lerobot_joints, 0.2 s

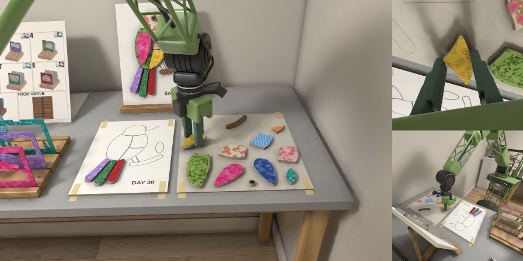R joints -3 55 84 0 42 36, 988 45 13, 0 0 -100, -55 -84 0, 36. Torso joints 628. Camera 358 -220 503, 77 31 -56, 35 -94 -4
{"j1.pos": -2.8, "j2.pos": 54.5, "j3.pos": 83.9, "j4.pos": 0.0, "j5.pos": 41.5, "j6.pos": 36.2, "grip.pos": 35, "t1.pos": 628.4}

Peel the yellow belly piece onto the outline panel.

{"j1.pos": -4.3, "j2.pos": 52.9, "j3.pos": 86.0, "j4.pos": -0.1, "j5.pos": 41.0, "j6.pos": 34.9, "grip.pos": 27, "t1.pos": 628.4}
